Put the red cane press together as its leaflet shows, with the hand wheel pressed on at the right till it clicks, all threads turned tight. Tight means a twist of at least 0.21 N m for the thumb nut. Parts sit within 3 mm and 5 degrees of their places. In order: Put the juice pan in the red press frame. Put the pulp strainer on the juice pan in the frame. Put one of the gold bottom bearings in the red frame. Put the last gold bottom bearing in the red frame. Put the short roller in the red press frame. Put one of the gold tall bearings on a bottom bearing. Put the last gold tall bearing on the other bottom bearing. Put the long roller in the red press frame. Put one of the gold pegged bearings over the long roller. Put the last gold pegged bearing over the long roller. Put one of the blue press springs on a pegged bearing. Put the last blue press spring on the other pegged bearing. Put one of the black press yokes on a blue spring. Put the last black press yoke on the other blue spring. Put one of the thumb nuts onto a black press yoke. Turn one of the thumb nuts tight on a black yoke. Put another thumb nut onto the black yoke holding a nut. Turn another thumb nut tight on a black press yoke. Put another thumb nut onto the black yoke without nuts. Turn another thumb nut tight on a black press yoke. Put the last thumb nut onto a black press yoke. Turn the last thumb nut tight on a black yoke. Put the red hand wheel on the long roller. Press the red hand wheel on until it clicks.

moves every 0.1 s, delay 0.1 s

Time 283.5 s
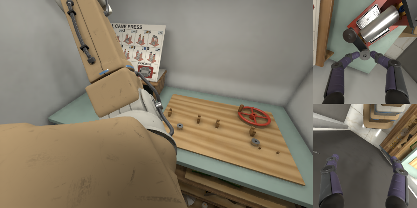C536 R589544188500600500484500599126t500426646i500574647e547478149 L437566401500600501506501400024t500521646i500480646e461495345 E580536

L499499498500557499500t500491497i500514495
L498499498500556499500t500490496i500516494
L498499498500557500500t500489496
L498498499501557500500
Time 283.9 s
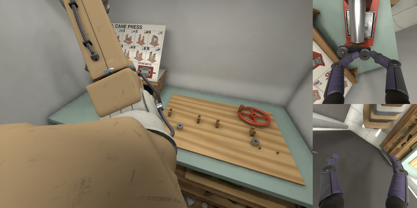C536 R589544188500600500484500599126t500426646i500574647e547478150 L437567401501600500427501432024t500520646i500480646e462492343 E580536

L498498499501557500500t500490497
L498498499500556500500
L498498500500557500500
L498499500500558500500
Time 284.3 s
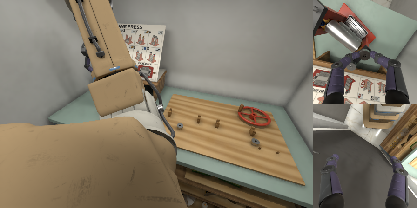C536 R589544188500600500484500599126t500426646i500574647e547478150 L436567400501600499401501510023t500520646i500480646e464491343 E580536

L499499500501557499500
L499498500501557499500
L499498500500558500500
L500499500500558500500
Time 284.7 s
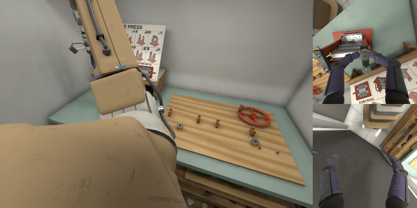C536 R589544188500600500484500599126t500426646i500574647e547478150 L436567401501600499435501576024t500520646i500480646e466490343 E580536

L500499500500557500500
L500499500500558499500
L500498499500557499500
L500498499500557499500
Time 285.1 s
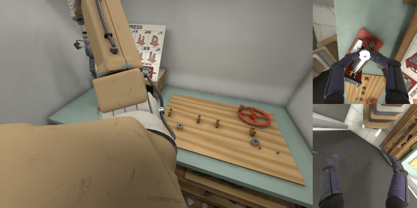C536 R589544188500600500484500599126t500426646i500574647e547478150 L436567401499600498528502596024t500520646i500480646e468491345 E580536

L501499499500557500500e501508509
L501499499500558500500
L501499498500557499500
L500499498500557499500
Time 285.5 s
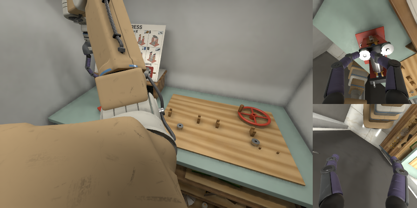C536 R589544188500600500484500599126t500426646i500574647e547478149 L436567402498600499591502541023t500520646i500480646e469494348 E580536

L500499498500557499500
L500499498499557500500t500492497i500512496
L500499498499551500500t500497499i500504499e497505503
L500499497500538499500t500501500i500499500
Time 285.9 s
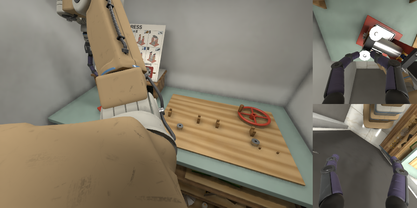C536 R589544188500600500484500599126t500426646i500574647e547478149 L437567402498600500591502458023t500520646i500480646e468497350 E580536

L499499498500504499500t500503500i500497500e500496497
L498499499500471500500t500504500i500496500
L499498499500453500500t500503500i500497500
L499498499500446500500t500503500
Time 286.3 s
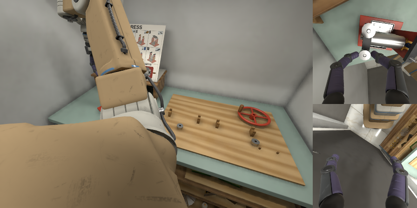C536 R589544188500600500484500599126t500426646i500574647e547478149 L437567401499600500585501448030t500523646i500477646e468496349 E580536

L499499499500444500500i500499500
L498499498500442500500i500499500
L498498498501443500500
L499498498501445501500
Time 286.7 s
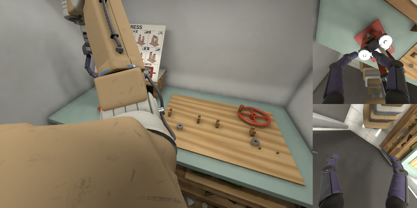C536 R589544188500600500484500599126t500426646i500574647e547478149 L437567401500600499596500529034t500526646i500475646e468493347 E580536

L500498498500444501500i500499500
L500499498500444500500
L499499499501445500500
L499498499501443501500
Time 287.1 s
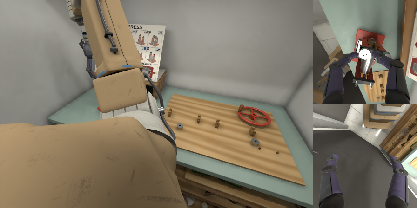C536 R589544188500600500484500599126t500426646i500574647e547478149 L437567401500600499542501591035t500526646i500474646e468491344 E580536

L500498499500443501500
L500499499500443500500
L499499499500444500500
L499498499500443500500
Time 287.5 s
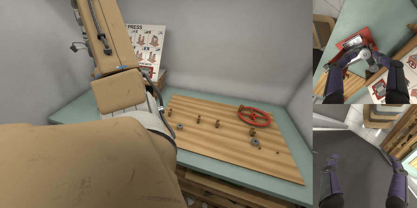C536 R589544188500600500484500599126t500426646i500574647e547478149 L437567401500600500469500595035t500526646i500474646e466490343 E580536

L499498499500444500500
L499499499500443500500
L499499498500443500500
L499499498500444500500
